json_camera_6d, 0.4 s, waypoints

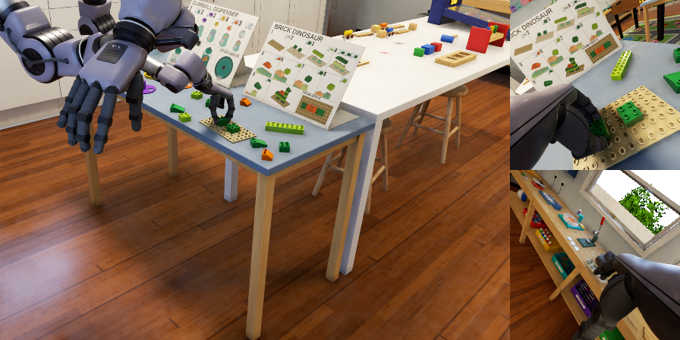R -215 -56 752, -15 91 38, -33 32 -89, 96, tips 15 -12 123, 26 105 124, 5 106 125, -16 106 122, -40 102 103. L -107 -170 1625, 3 91 41, -76 29 -59, 26, tips 15 -23 124, 22 -63 125, 5 -64 125, -12 -43 56, -28 -40 51. Base. Camera 677, 6 -87 -49
{"right": {"position": [-0.215, -0.056, 0.752], "rotation": [0.931, 0.261, -0.254, -0.332, 0.319, -0.888], "gripper": 0.096, "thumb": [0.015, -0.012, 0.123], "index": [0.026, 0.105, 0.124], "middle": [0.005, 0.106, 0.125], "ring": [-0.016, 0.106, 0.122], "little": [-0.040, 0.102, 0.103]}, "left": {"position": [-0.107, -0.170, 1.625], "rotation": [0.652, 0.296, -0.698, -0.757, 0.289, -0.586], "gripper": 0.026, "thumb": [0.015, -0.023, 0.124], "index": [0.022, -0.063, 0.125], "middle": [0.005, -0.064, 0.125], "ring": [-0.012, -0.043, 0.056], "little": [-0.028, -0.040, 0.051]}, "base": [0.000, 0.000, 0.000]}

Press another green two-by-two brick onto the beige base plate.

{"right": {"position": [-0.215, -0.056, 0.752], "rotation": [0.931, 0.261, -0.254, -0.332, 0.319, -0.888], "gripper": 0.096, "thumb": [0.015, -0.012, 0.123], "index": [0.026, 0.105, 0.124], "middle": [0.005, 0.106, 0.125], "ring": [-0.016, 0.106, 0.122], "little": [-0.040, 0.102, 0.103]}, "left": {"position": [-0.107, -0.172, 1.624], "rotation": [0.656, 0.300, -0.693, -0.755, 0.288, -0.589], "gripper": 0.029, "thumb": [0.015, -0.021, 0.124], "index": [0.022, -0.064, 0.125], "middle": [0.005, -0.065, 0.125], "ring": [-0.012, -0.042, 0.056], "little": [-0.027, -0.039, 0.052]}, "base": [0.000, 0.000, 0.001]}
